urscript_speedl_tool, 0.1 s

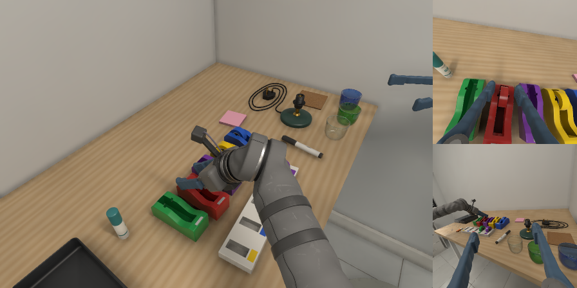R 503 381 625, -100 7 5, 5 2 100, 124. L -79 486 429, -58 67 46, 62 0 78, 46. Camera 562, -2 66 75, 100 3 0

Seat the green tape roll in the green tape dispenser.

speedl(in_tool([0.000, 0.000, 0.000, 0.00, 0.00, 0.00]), a=5) # right
rq_move(0) # right
speedl(in_tool([0.036, 0.054, -0.105, 0.00, -0.16, 0.00]), a=5) # left
rq_move(159) # left
